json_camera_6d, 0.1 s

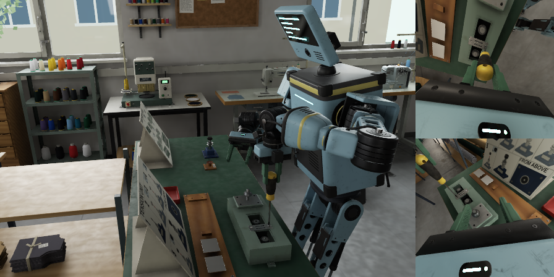R 118 83 1373, -28 78 -55, -94 -11 32, 64. L 210 135 1158, 1 94 33, 96 -10 25, 33. Base. Camera 1619, -2 -94 -34
{"right": {"position": [0.118, 0.083, 1.373], "rotation": [-0.193, -0.612, -0.767, -0.939, -0.111, 0.325], "gripper": 0.064}, "left": {"position": [0.210, 0.135, 1.158], "rotation": [-0.265, -0.314, 0.912, 0.964, -0.101, 0.246], "gripper": 0.033}, "base": [0.000, 0.000, 0.000]}

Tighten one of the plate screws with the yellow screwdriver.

{"right": {"position": [0.117, 0.083, 1.373], "rotation": [-0.193, -0.613, -0.766, -0.939, -0.111, 0.325], "gripper": 0.064}, "left": {"position": [0.210, 0.138, 1.159], "rotation": [-0.265, -0.315, 0.911, 0.964, -0.100, 0.246], "gripper": 0.020}, "base": [0.000, 0.000, 0.000]}
